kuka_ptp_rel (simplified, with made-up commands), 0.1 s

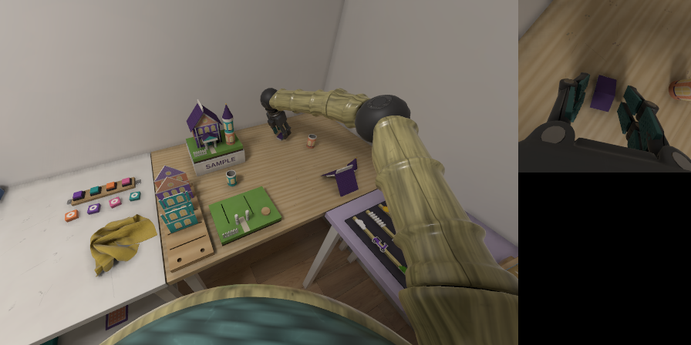R joints 98 7 62 54 87 73 91, 1029 -42 42, 31 -29 -90, -67 -74 1, 58. Torso joints 590. Base. Head 5 45. Camera 132 7 621, 71 6 -70, 8 -100 0

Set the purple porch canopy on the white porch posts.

PTP_REL {A1 -0.29, A2 -0.20, A3 -0.03, A4 -0.55, A5 -0.01, A6 -0.17, A7 -0.25}
